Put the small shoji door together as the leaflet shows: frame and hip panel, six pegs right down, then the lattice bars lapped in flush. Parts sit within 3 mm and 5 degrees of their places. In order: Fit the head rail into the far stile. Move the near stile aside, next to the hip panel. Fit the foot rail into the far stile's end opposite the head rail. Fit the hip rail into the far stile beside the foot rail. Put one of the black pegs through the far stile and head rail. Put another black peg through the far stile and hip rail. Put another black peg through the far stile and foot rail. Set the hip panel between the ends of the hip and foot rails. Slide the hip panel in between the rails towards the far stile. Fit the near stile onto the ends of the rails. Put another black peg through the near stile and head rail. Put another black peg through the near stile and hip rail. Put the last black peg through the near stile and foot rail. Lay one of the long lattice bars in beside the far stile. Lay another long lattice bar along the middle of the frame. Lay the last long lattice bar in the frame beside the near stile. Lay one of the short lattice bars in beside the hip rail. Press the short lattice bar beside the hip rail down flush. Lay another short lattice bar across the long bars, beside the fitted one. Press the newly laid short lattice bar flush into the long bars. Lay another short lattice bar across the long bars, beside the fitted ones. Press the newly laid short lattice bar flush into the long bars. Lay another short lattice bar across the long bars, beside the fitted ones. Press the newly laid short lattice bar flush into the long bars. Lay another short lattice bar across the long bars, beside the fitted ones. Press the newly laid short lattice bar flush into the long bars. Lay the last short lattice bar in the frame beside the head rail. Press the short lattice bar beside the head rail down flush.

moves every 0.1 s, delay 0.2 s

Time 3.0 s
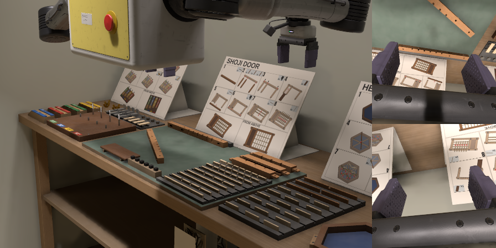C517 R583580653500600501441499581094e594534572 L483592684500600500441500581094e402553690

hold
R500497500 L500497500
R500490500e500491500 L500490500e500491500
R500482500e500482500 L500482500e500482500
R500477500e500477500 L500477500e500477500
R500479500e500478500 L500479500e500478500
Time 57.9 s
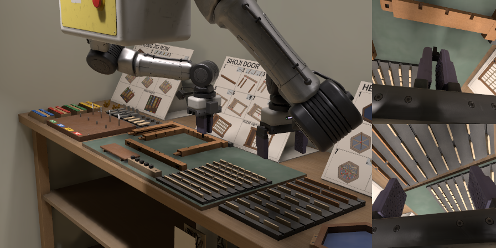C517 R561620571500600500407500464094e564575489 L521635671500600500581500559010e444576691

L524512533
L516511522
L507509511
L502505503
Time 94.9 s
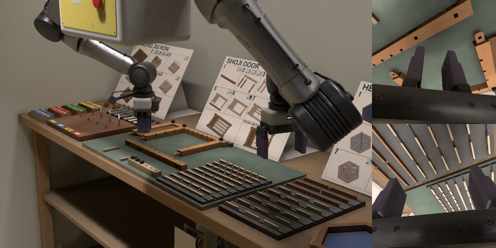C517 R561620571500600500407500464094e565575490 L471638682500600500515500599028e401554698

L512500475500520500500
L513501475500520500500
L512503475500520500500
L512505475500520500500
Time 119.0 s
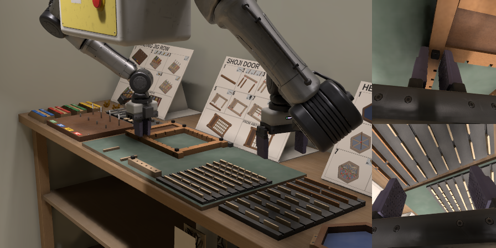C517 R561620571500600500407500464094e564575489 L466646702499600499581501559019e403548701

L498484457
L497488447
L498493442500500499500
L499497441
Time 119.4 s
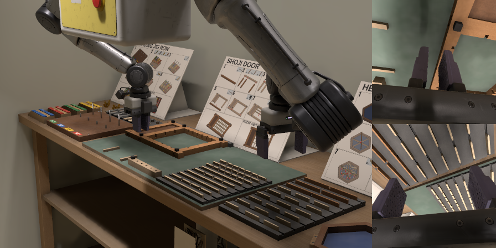C517 R561620571500600500407500464094e564575489 L466639686499600500581501559019e400547701

L498499442
L498502442
L498506444
L498509448
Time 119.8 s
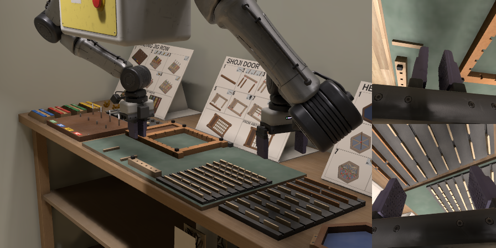C517 R561620571500600500407500464094e565575490 L465638662500600500581500559019e400556696

L498508460
L499506472
L499503487
L500501496
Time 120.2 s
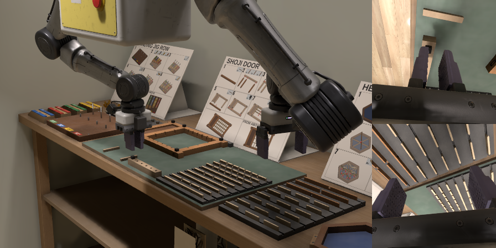C517 R561620571500600500407500464094e565575490 L464641644500600500581500559019e402566689

hold
hold
L500507500
L500514500
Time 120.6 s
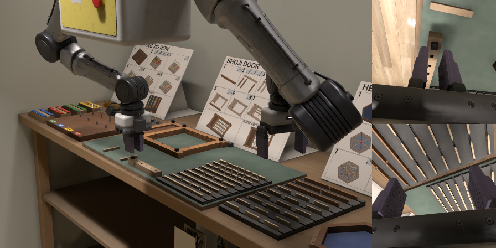C517 R561620571500600500407500464094e564575490 L464642643500600500581500559019e402567688

L500515499
L500512499
L500507500
hold
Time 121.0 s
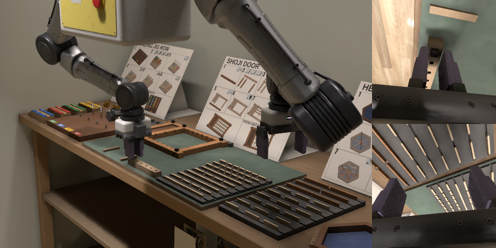C517 R561620571500600500407500464094e564575489 L464647643500600500581500559019e403569687

hold
L500500500501500500481
hold
L500500500500500500500
hold
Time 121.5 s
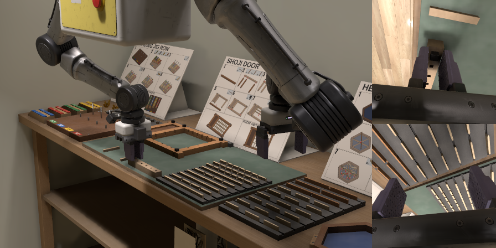C517 R561620571500600500407500464094e564575489 L464648643500600500581500559019e403570686

hold
L500500500
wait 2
L500496500
L500492500
L500485500
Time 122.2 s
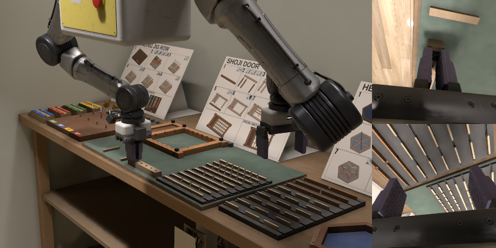C517 R561620571500600500407500464094e564575489 L464648643500600500581500559010e403569686

L500480502
L499479512
L497482524
L496485539
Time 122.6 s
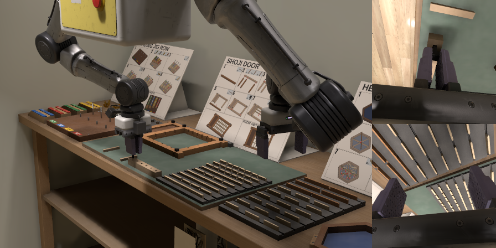C517 R561620571500600500407500464094e564575489 L464641644500600500581500559010e402566689

L495487550
L494491556
L494494557
L493497557
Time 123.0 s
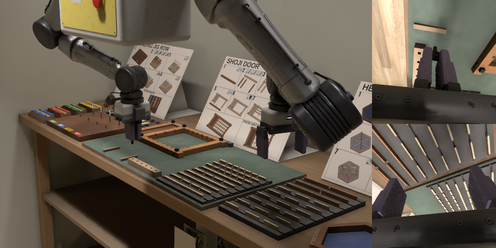C517 R561620571500600500407500464094e564575489 L462635661500600500581500559010e398551697

L493499557
L494501557
L494503556
L494506554
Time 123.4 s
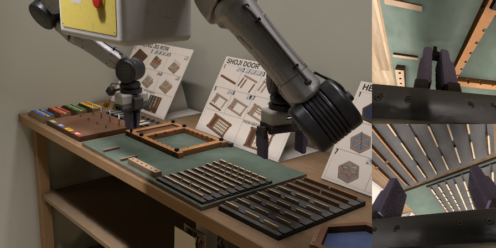C517 R561620571500600500407500464094e564575489 L460634684500600500581500559010e396539702

L494509551
L495512548
L496513541
L497512527
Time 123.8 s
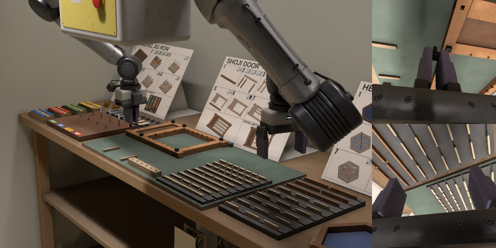C517 R561620571500600500407500464094e564575489 L457637707500600500581500559010e396537703

L498509513
L499506503
hold
L500500500500499500500
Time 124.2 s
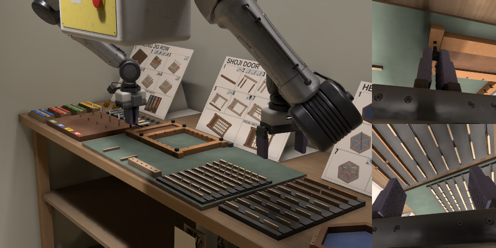C517 R561620571500600500407500464094e564575489 L456641717500600500581500559010e398539703

hold
L500500500
L500502500
L500504499500500501500
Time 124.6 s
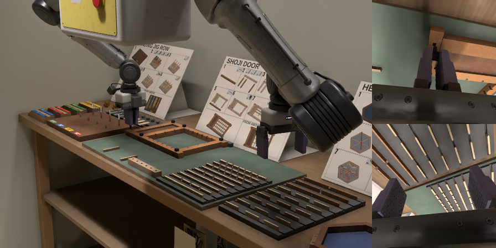C517 R561620571500600500407500464094e564575489 L456641717500600500580500559010e398539703

L500506499
L500506500
L500506500
L500505501
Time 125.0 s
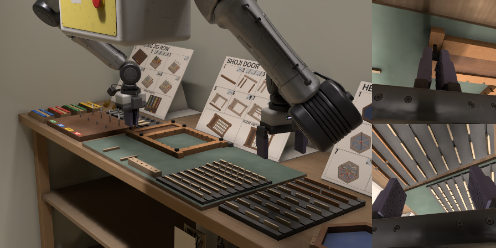C517 R561620571500600500407500464094e564575489 L456643716499600500580501559010e399541702

L499505501
L500505501
L500505500
L500506499
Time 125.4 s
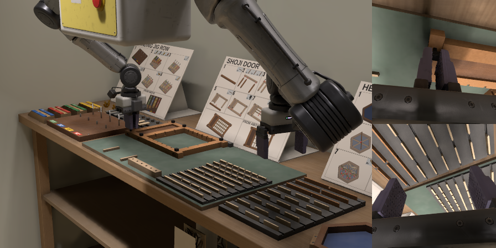C517 R561620571500600500407500464094e564575489 L456645717499600500580501559010e399543702

L500506499
L500504500
L500502500
hold
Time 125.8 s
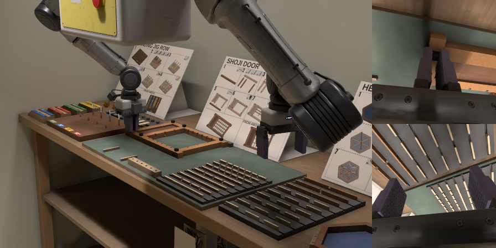C517 R561620571500600500407500464094e564575489 L456648717499600500580501559010e400544702

hold
L500500500
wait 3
L500500500500500500510
L500500500500500500509
hold
hold
L500499500
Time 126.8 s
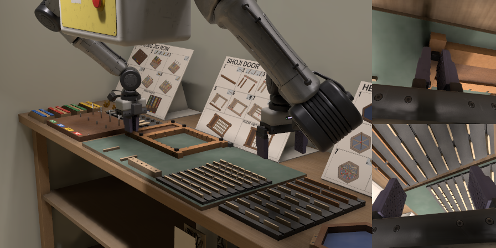C517 R561620571500600500407500464094e564575489 L456648717499600500580501559020e400544702

L500495500
L502491498
L509487491
L518485481499500500497
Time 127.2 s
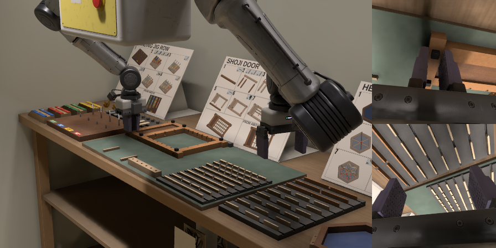C517 R561620571500600500407500464094e564575489 L456646716499600500580501559019e399543702

L528487470
L535491462500500500500
L539494457
L539494457
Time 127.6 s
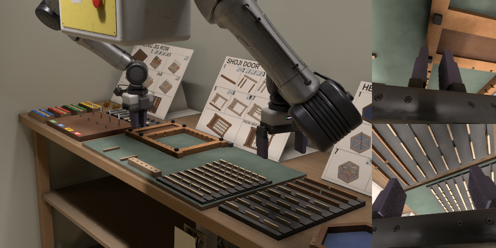C517 R561620571500600500407500464094e564575490 L466641705499600500580501559016e402545702

L538494458
L538495458
L539498458
L539500457
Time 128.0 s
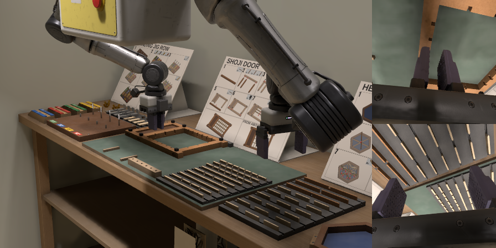C517 R561620571500600500407500464094e565575490 L482638687499600500580501559016e410556700

L539500457
L539500457
L539501457500501499500
L539501458
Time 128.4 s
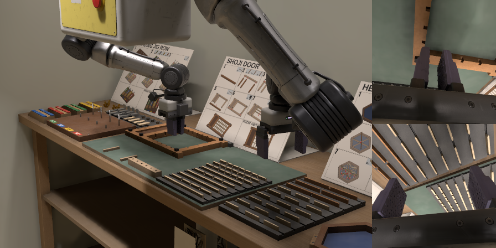C517 R561620571500600500407500464094e565575490 L499638670499600500580501559016e424570695

L538501458
L538501458
L537503459
L536505460
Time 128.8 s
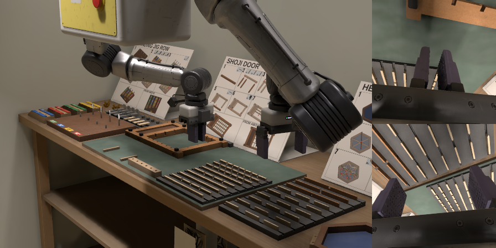C517 R561620571500600500407500464094e564575490 L515639652500600500581500559016e441581686

L536506461
L536507461
L535507462
L532507464
